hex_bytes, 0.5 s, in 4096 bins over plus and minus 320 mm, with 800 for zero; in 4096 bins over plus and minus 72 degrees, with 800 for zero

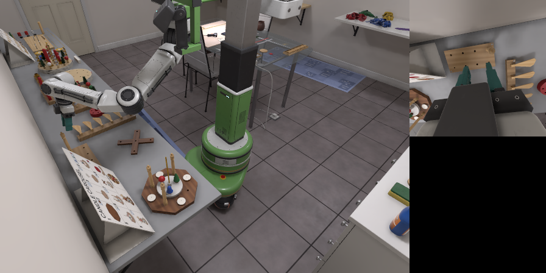R -660 741 924, -19 97 -16, -65 0 76, 38. Base. Camera 1718, 0 66 75, 100 -1 0

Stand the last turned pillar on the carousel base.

85F8F086A7F77FF80E98F800800800
